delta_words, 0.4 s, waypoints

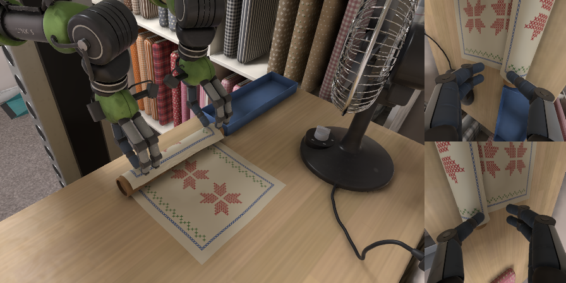R -114 402 400, 35 87 -35, 62 -49 -61, 38, tips 0 -28 146, 12 27 146, -12 27 147. L 19 401 537, 35 87 -35, -62 50 61, 38, tips 0 28 145, 12 -27 146, -12 -27 146. Base. Camera 482, 3 65 76, 100 -4 0

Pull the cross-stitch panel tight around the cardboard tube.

R left 9 up 1 away 9 tipaway 0 open 15t500492500i500508500m500508500 L left 10 away 9 tipaway 0 open 15t500508500i500492500m500492500 B500500500
